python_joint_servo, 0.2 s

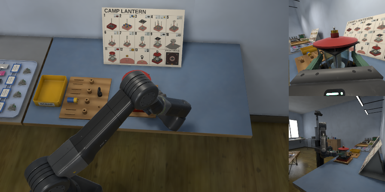R joints 31 71 65 87 93 44, 636 -88 890, 44 90 0, 90 -44 0, 95. Torso joints 462. Camera -192 -496 2067, 55 26 -80, 39 -92 -3
arm.servo_j([0.536, 1.239, 1.137, 1.513, 1.629, 0.762])
arm.gripper.move(0.095)
torso.move(0.462)

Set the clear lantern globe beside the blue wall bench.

arm.servo_j([0.513, 1.239, 1.140, 1.530, 1.613, 0.760])
